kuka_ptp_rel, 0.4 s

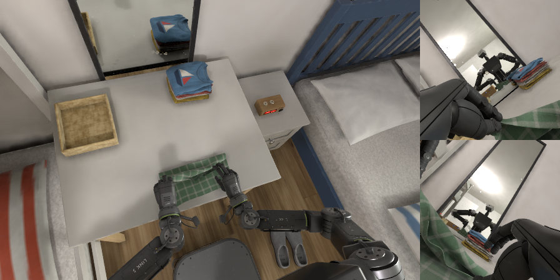R joints 17 31 -70 109 -66 -62 103, 472 -44 842, 78 17 -60, 61 -3 79, 40, tips 12 13 104, 20 65 105, 5 66 105, -8 34 55, -17 33 50. L joints 28 53 -68 127 -33 -59 90, 488 137 894, 63 -13 -76, -76 7 -64, 0, tips 12 -33 105, 21 -41 105, 4 -39 105, -9 -36 47, -19 -35 43. Torso joints 723. Base. Camera 284 198 1748, 32 -27 -91, -35 -93 15

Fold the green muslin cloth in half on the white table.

R: GRIP(39.6)
L: PTP_REL {A1 1.68, A2 -0.12, A3 0.63, A4 -0.38, A5 3.72, A6 0.33, A7 -1.67}
L: GRIP(0.4)
